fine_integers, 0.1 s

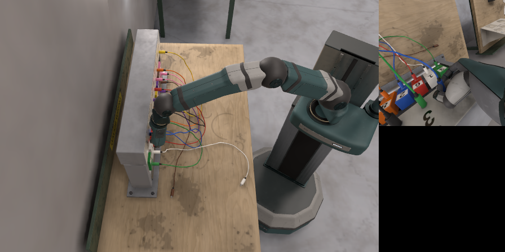R 519 -518 258, -22 -63 -74, 64 48 -60, 1, tips 20 34 107, 19 57 108, 7 45 63. Base. Camera 987 -37 1340, -45 -30 -84, -55 83 0
51870,-51824,25813,11193,26661,-11076,150,2002,3449,10659,1884,5731,10819,660,4466,6255,0,0,0

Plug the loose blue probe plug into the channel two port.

52368,-52572,26016,11262,26554,-11115,52,2042,5737,9169,2344,3492,9166,658,4468,6244,6,0,-2
